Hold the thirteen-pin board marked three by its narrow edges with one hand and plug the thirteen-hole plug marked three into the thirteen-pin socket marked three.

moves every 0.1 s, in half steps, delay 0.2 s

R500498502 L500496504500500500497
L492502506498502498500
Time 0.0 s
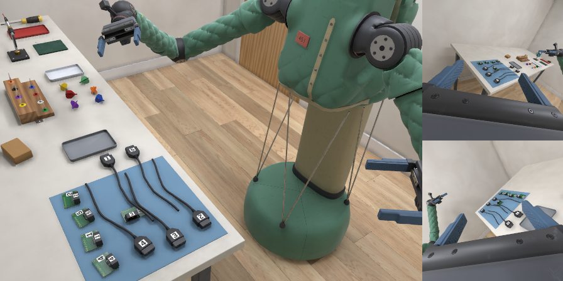C538 R435628524509515402406533497110e473694670 L580622371401507513512493599110e694706432

L476510509496506496494
L457522514496510494500
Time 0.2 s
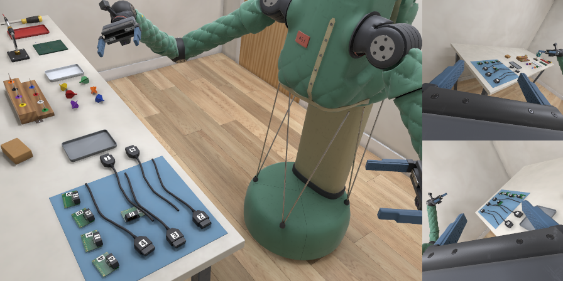C538 R435628524509515402406533497110e473694670 L579623372401508513513493599107e694705432

L437536519493516490494
L425542524491518488500
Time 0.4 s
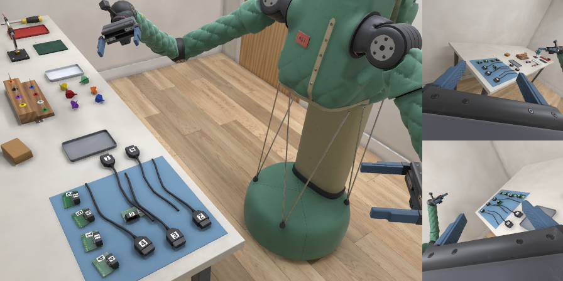C538 R435628524509515402406533497110e473694670 L574626373402510517517494598101e693705431

L419544526489520489493
L417546526489520487500e450484469
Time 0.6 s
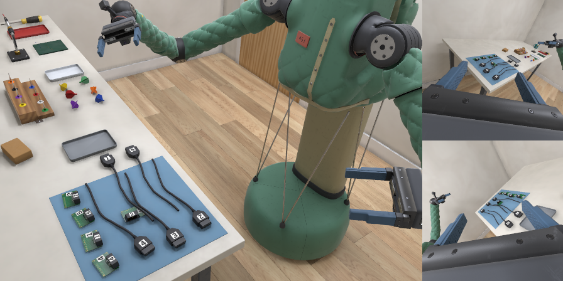C538 R435628523509515402406533497110e473694670 L566631375404515524523496597095e690703428

L419546526489520487493
L419548526489520487500
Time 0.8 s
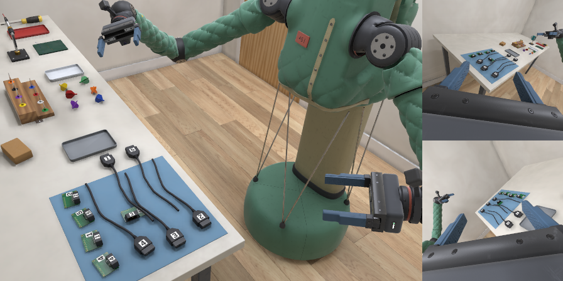C538 R435628523509515402406533497110e473694670 L557636378407521530531499595088e685701425

L417548526489520487493
L419546524491520486500
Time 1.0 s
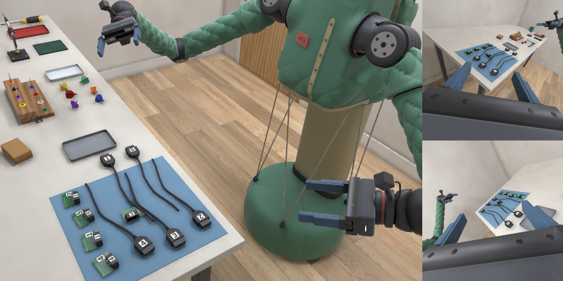C538 R435628524509515402406533497110e473694670 L547642380411526537538501592081e679700421

L417546524491520486494e419492478
L417548524489520489500
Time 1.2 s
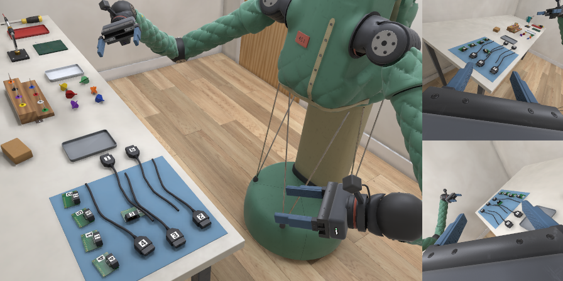C538 R435628524509515402406533497110e473694670 L538648383415532543545502589074e673698418

L419548524489520489494
L419546524489520487500
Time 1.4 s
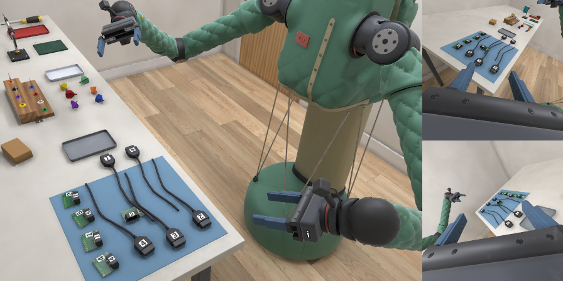C538 R435628524509515402406533497110e473693670 L529653385421538548553503585068e664697417

L419546524489520487495
L421548524489520487500
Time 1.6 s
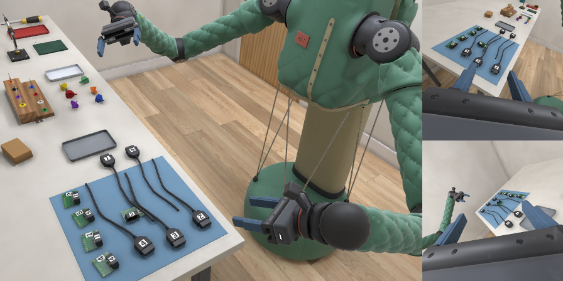C538 R435628524509515402406533497110e473693670 L520659387427543552559503580062e655696415

L421550522489520487500
L423548520489520489500e400488501
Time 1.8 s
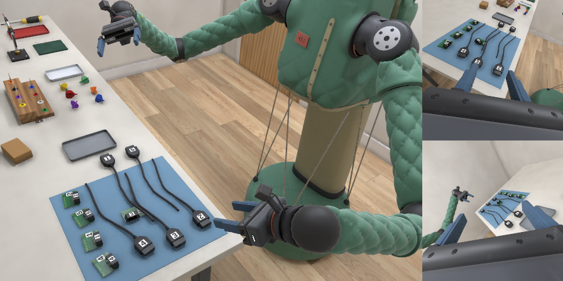C538 R435628524509515402406533497110e473693670 L510665390434549556566503575057e646694413

L423550520489518489497
L429546520491516488500
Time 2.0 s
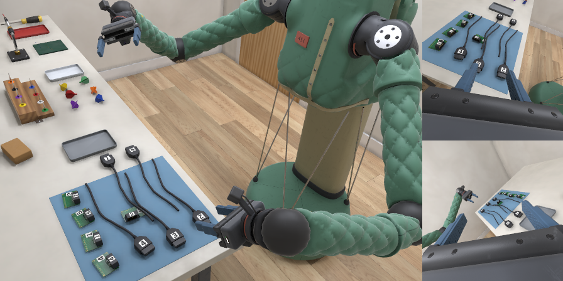C538 R435628524509515402406533497110e473693670 L502671392441554560572502570057e636692413

L443538517491514490500
R504496502 L461528512494510492500
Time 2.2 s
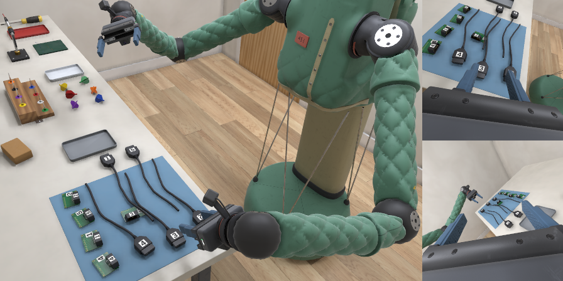C538 R435628524509515402406533497110e473693670 L492677394449559562577501564054e627691413

L474516507496506496500
L488508505498504498500
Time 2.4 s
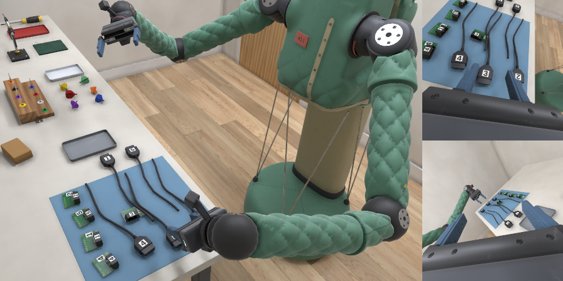C538 R435628524509515402406533497110e473693670 L488680395452561562579500561054e622689414

hold
hold
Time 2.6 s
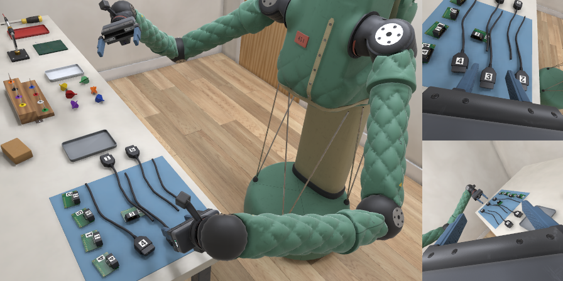C538 R435628524509515402406533497110e474693671 L487681396454562563580500560054e620689414

hold
L502498500
hold
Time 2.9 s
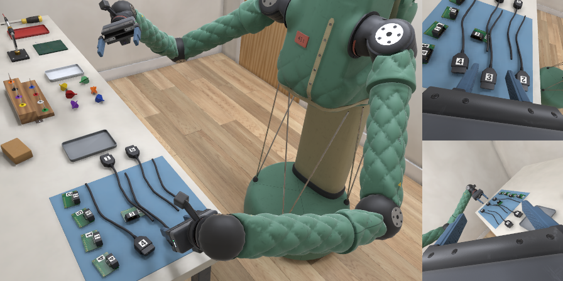C538 R435628524509515402406533497110e474693671 L486681396453562563580500560054e619689414

L504496500
hold
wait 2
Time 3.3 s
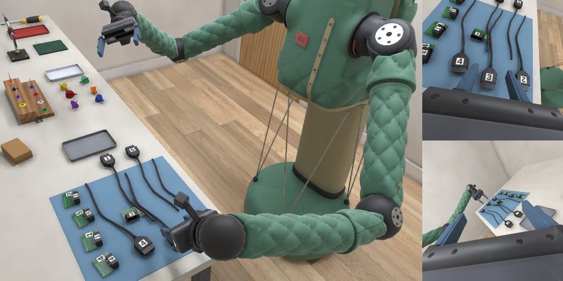C538 R435628524509515402406533497110e473693670 L487681396453562563580500560054e620689414

L498506504
L496516508
L495526510
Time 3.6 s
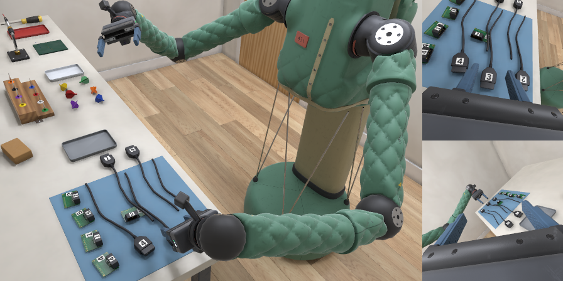C538 R435628524509515402406533497110e473693670 L487681396453562563580500560054e620689414

L495530510
L494528508
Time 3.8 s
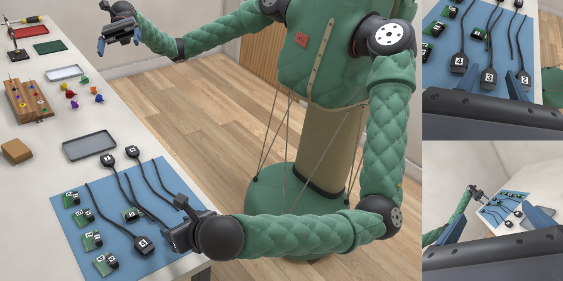C538 R435628524509515402406533497110e473693670 L486684397453562563580500560054e620690415

L496522506
L500514504
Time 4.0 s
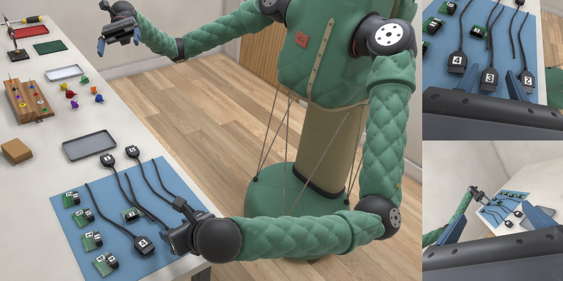C538 R435628524509515402406533497110e473693670 L485688398454562563580500560054e620691416

L502508504
L502502502
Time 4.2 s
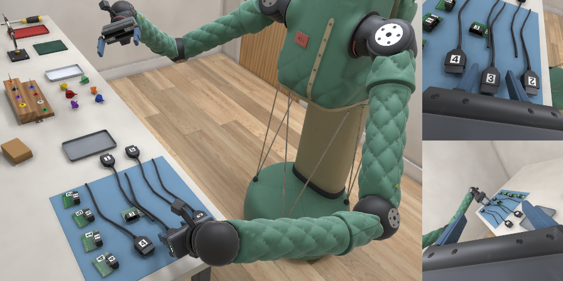C538 R435628524509515402406533497110e473693670 L484690398453562563580500560054e620692416

hold
L502498500500500500460
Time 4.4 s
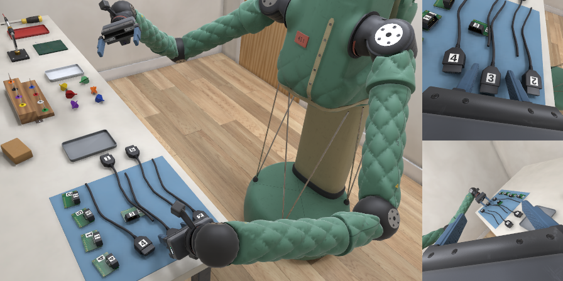C538 R435628524509515402406533497110e473693670 L484691399453562563580500560054e620692416

L502498500500500500460
L502498500500500500460
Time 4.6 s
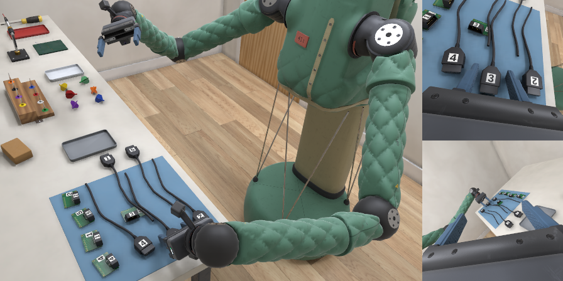C538 R435628524509515402406533497110e473693670 L484691399453562563580500560054e620692416

L502496500500500500460
L502496500500500500490
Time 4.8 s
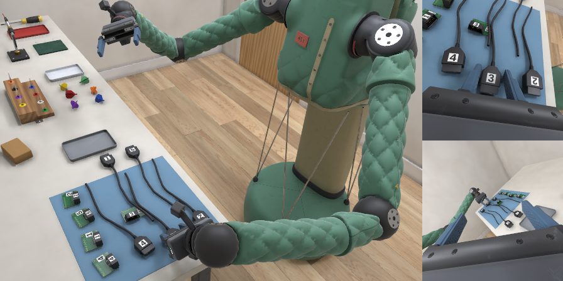C538 R435628524509515402406533497110e473693670 L484691399454562563580500560036e620692416

L502496500500500502490
L502498500500500502490
hold
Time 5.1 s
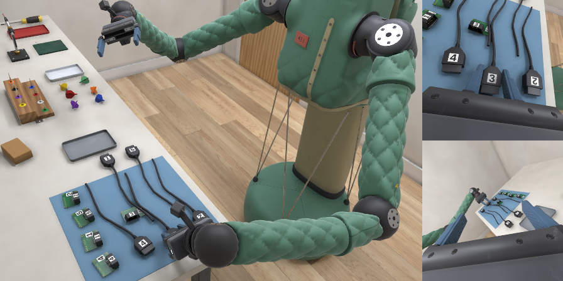C538 R435628524509515402406533497110e473693670 L484691399454562563580500560035e620692416

hold
hold
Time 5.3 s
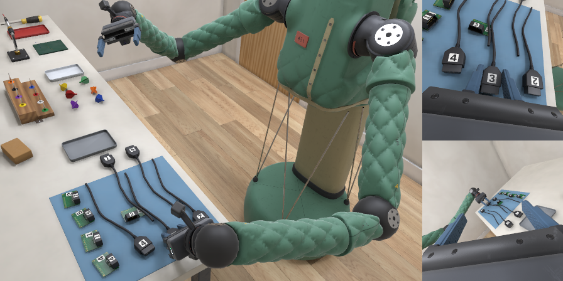C538 R435628524509515402406533497110e473693670 L484691399453562563580500560035e620693416

hold
R505504486502498502500 L502480502502498498500
R510512467504494504495 L502458500504496498500e482492499
R513520445506492508500 L502432498508492498500e478486497
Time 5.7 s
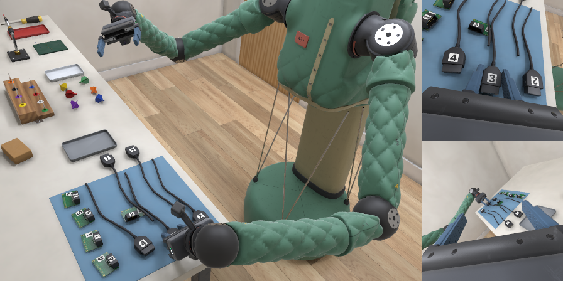C538 R435629523509516402406533496110e473693669 L484690399453562563580499560035e620692416

R518530429511490509496 L500418500514488495500
R520534419513488511500 L500418496520482495500
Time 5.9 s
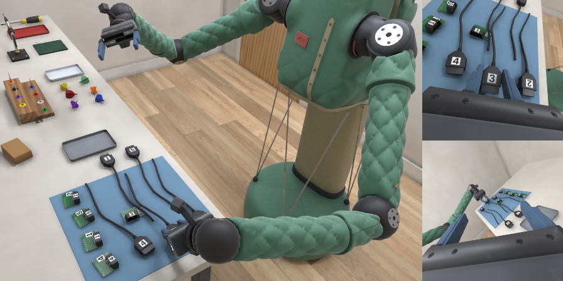C538 R436631517512519402405530494105e471694665 L484683398452561563578496563035e619691415

R522536415513486511496 L500428494524478493500
R522536417511486511500 L500448492526478493500
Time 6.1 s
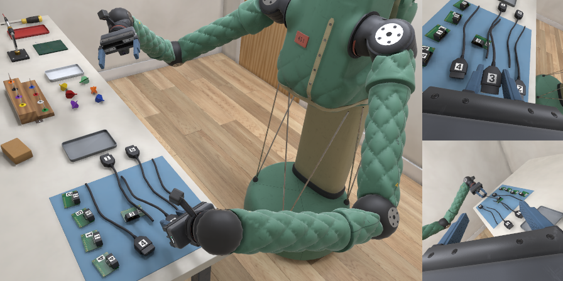C538 R438636508516524404404527491101e468693657 L484674398449558564573490567035e618689414

R520538415513488513496 L499462490526478493500
R520536415513488511500 L499474490526478493500
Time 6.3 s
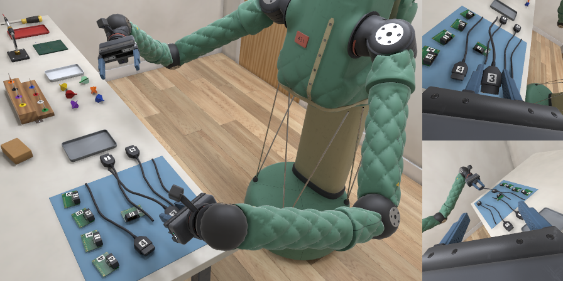C538 R440640498520528406404523486097e466693649 L484668397446553565567481572035e618688414

R520536415513488511496e485500409 L497478488526476493500
R520536417513488511500 L499478488526478493500
